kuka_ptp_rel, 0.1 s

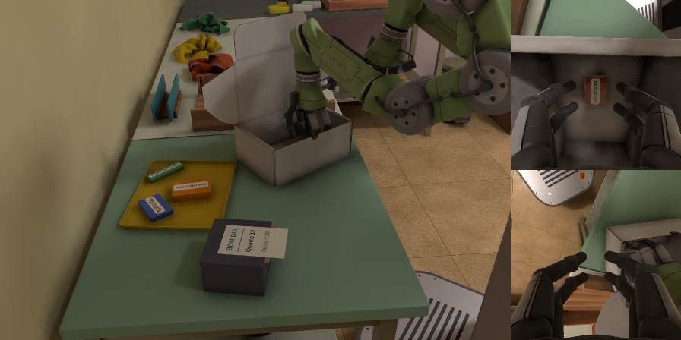R joints -46 -52 77 101 115 144 98, 315 1 142, 27 10 -96, 36 91 20, 25, tips 18 -20 146, 18 21 147, -18 21 147, -18 -21 146. L joints -15 -33 77 64 53 -138 48, 423 104 45, 1 -1 -100, -94 34 -1, 58, tips 18 37 147, 18 -37 146, -18 -36 146, -18 36 146. Torso joints 686. Base. Camera -114 999 615, 53 -66 -54, -80 -60 -5

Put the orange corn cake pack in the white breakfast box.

R: GRIP(24.7)
L: PTP_REL {A1 0.15, A2 -2.46, A3 3.59, A4 1.50, A5 1.07, A6 -1.75, A7 1.07}
L: GRIP(69.6)
